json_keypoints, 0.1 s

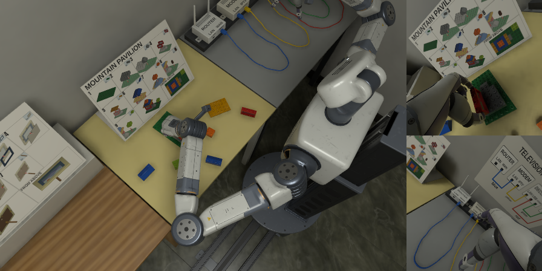R 402 -400 255, 0 0 -100, 100 0 0, 96, tips 15 -12 123, 21 106 124, 4 106 125, -13 107 122, -28 104 102. L 518 220 72, 1 -1 -100, -100 5 -1, 38, tips 15 -10 124, 15 -83 125, 6 -45 63, -10 -43 56, -22 -42 51. Base. Camera 148 585 1252, 21 -32 -92, -83 -56 0
{"right": {"points": [401.6, -399.7, 375.2, 343.6, -399.7, 255.2, 459.6, -399.6, 255.2], "thumb": [14.9, -12.0, 123.1], "index": [21.1, 105.6, 124.2], "middle": [3.9, 106.3, 125.3], "ring": [-12.5, 106.7, 121.6], "little": [-28.1, 104.3, 102.2]}, "left": {"points": [517.1, 220.9, 191.5, 488.6, 221.2, 71.3, 547.0, 218.3, 71.7], "thumb": [14.9, -10.2, 124.4], "index": [15.2, -82.6, 125.4], "middle": [6.4, -44.6, 62.9], "ring": [-10.1, -43.4, 55.7], "little": [-21.7, -41.6, 51.1]}, "base": [0.0, 0.0, 0.000]}

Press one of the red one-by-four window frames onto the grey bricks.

{"left": {"points": [517.4, 222.4, 189.5, 497.4, 222.8, 69.2, 540.7, 220.7, 69.8], "thumb": [15.9, -34.3, 121.3], "index": [17.2, -59.1, 121.5], "middle": [6.4, -44.7, 62.8], "ring": [-10.2, -43.7, 55.5], "little": [-21.0, -40.7, 51.9]}}
